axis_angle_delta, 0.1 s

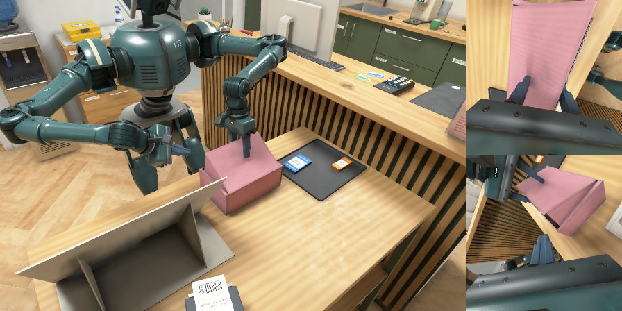R 452 -106 168, 0 80 -60, 75 -39 -53, 0. L 509 61 140, 16 -1 -99, -99 -2 -16, 54. Base. Camera 1109 -414 728, -63 47 -62, 58 81 2

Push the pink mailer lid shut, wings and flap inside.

right position: -0.1 -0.1 0.1; rotation: -0.99 0.09 -0.05 2.1
left position: -0.2 0.1 -0.5; rotation: 0.01 -1.00 0.01 2.1; gripper: 5.3
base: 0.0 0.0 0.0
